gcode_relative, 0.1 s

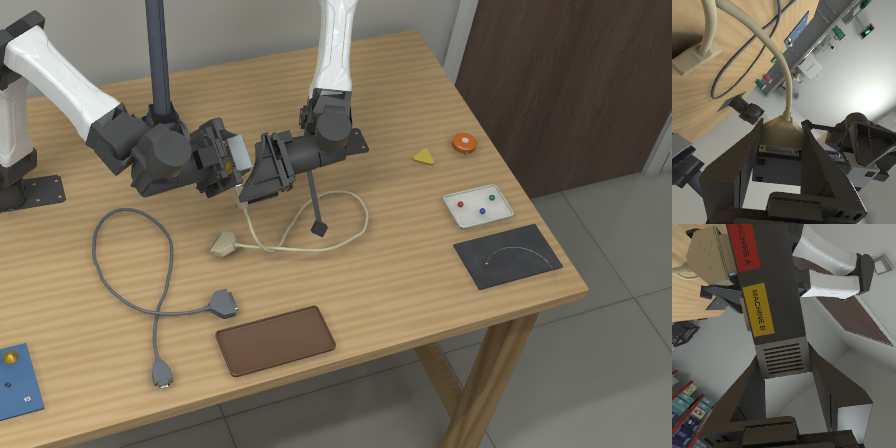R 293 50 1073, -26 96 -13, -82 -14 56, 56. L 279 75 942, 5 -99 -13, 53 -9 84, 52. Camera 1477 -368 2391, -58 30 -76, 32 94 13

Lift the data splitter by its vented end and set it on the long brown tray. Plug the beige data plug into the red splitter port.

T1 G91 G1 X2.5 Y0.1 Z-0.6 A-0.2 B-0.2 C-0.7 S45.9
T2 G91 G1 X1.7 Y0.3 Z0.7 A0.2 B-1.8 C0.1 S42.0
